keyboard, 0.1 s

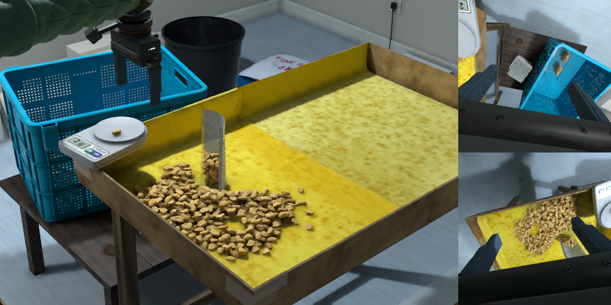R -177 676 1393, 0 100 0, -64 0 77, 110. L -488 689 1924, 0 100 0, -64 0 77, 110. Camera 1096, 1 51 86, 100 -1 0

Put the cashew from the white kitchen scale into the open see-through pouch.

-
